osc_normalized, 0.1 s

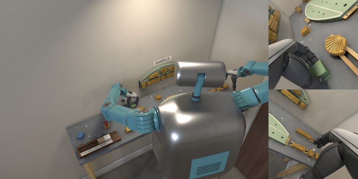R 369 -431 239, 0 0 -100, 100 0 0, 96, tips 15 -12 123, 21 106 124, 4 106 125. L 567 202 25, 0 0 -100, -26 97 0, 33, tips 15 -22 124, 24 -71 126, 7 -71 126. Base. Camera -561 404 1151, 75 -14 -65, -23 -97 -4

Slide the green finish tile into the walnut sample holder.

[0.000, 0.000, 0.000, 0.000, 0.000, 0.000, -1.00, 0.000, 0.000, 0.000, 0.000, 0.000, 0.000, 0.000, 0.000, 0.000, 0.000, 0.000, 0.000, 0.000, 0.000, 0.000, 0.35, 0.000, -0.017, -0.003, 0.000, 0.020, 0.000, 0.000, 0.024, -0.003, 0.000, 0.000, 0.000]
